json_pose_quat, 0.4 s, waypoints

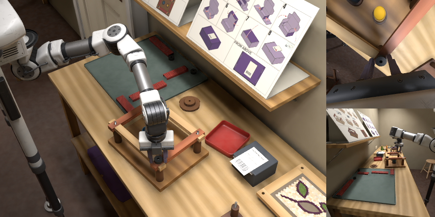R 460 -539 940, 0 0 -100, 84 -54 0, 37. Base. Camera 49 -1279 2018, 37 61 -70, 83 -55 -4
{"arm": {"position": [0.460, -0.539, 0.940], "rotation": [0.002, -0.877, -0.480, 0.000], "gripper": 0.037}, "base": [0.000, 0.000, 0.000]}

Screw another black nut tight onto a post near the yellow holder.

{"arm": {"position": [0.460, -0.539, 0.939], "gripper": 0.016}}
